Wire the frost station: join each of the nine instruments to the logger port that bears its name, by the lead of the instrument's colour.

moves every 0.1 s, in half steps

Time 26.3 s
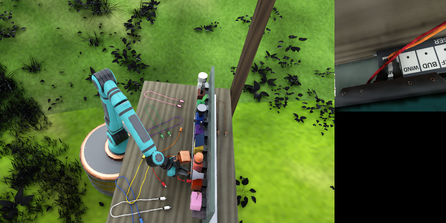C551 R535834406583554490512500599013

hold
hold
R498496501500500500515
hold
hold
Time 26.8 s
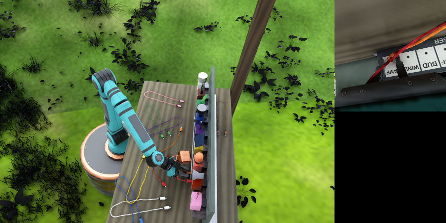C551 R535833405583554490512500599028

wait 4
R495496503499500498500
R493492504
R480482506
R467470507499500503500
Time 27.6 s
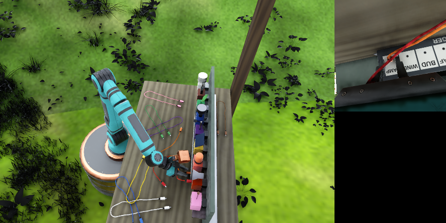C551 R533832406584554490512500599028

R446456508501500509500
R428446510502500515500
R419446521503496519500
R420448534501490521500
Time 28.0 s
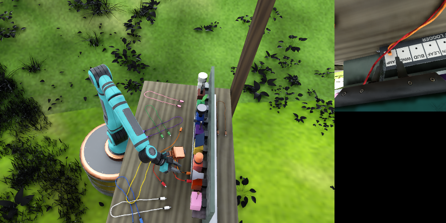C551 R521824408579561492511500599028

R439460558500476519500
R464472582500462514500
R492486607500448507500
R511494626499440503500
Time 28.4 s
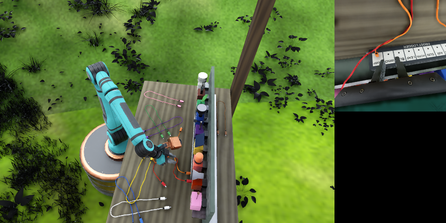C551 R515819422574567508488500599028

R521500636502432499500
R524502641502430499500
R527502642503428498500
R527500642503430498500
